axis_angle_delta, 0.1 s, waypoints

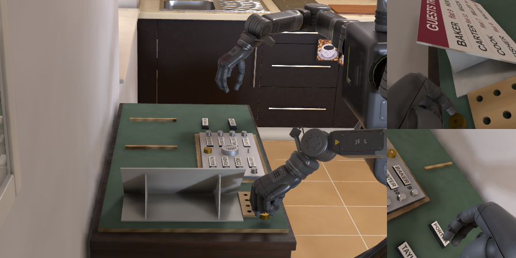R 404 -294 145, 0 0 -100, 91 42 0, 25, tips 15 26 124, 23 66 125, 6 66 126, -10 40 66, -21 39 59. L 373 374 41, 3 -17 -99, -98 -19 0, 9, tips 15 -29 124, 16 -63 126, 7 -43 70, -10 -40 62, -21 -40 56. Base. Camera 607 1761 804, -4 -93 -37, -100 3 3

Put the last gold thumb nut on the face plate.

right position: 0.0 0.0 0.0; rotation: 0.52 -0.52 -0.68 0.7; gripper: 2.5; thumb: 0.0 0.0 0.0; index: 0.1 0.0 0.0; middle: 0.0 0.0 0.0; ring: 0.0 0.0 0.0; little: 0.1 0.0 0.0
left position: -3.3 -8.9 2.0; rotation: 0.00 -0.01 -1.00 22.8; gripper: 0.0; thumb: 0.1 -1.3 -0.3; index: 0.1 1.2 -0.4; middle: 0.0 0.0 -0.4; ring: 0.0 0.0 -0.4; little: 0.0 0.0 -0.3
base: 0.0 0.0 0.0
